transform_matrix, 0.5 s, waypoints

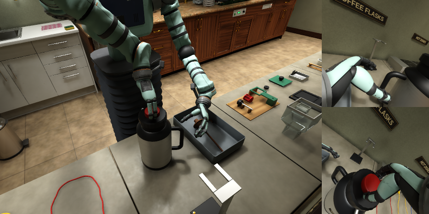R 447 -103 1052, 0 0 -100, 94 -34 0, 47, tips 15 9 104, 17 70 105, 3 68 105. L 504 28 943, -2 -91 -42, -100 3 0, 76, tips 12 5 104, 18 -84 105, 3 -84 105. Base. Camera 872 -313 1453, -67 39 -63, 53 84 -5
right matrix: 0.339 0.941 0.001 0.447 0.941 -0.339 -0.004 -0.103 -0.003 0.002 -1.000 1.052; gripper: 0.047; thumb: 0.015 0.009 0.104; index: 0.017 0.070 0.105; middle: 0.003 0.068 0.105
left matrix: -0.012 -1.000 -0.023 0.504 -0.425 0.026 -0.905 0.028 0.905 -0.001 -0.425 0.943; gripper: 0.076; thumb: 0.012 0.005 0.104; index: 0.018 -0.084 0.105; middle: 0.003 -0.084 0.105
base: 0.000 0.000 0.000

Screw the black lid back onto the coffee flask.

right matrix: 0.210 0.978 0.001 0.447 0.978 -0.210 0.002 -0.103 0.002 0.000 -1.000 1.074; gripper: 0.067; thumb: 0.014 -0.002 0.103; index: 0.017 0.082 0.105; middle: 0.003 0.080 0.105
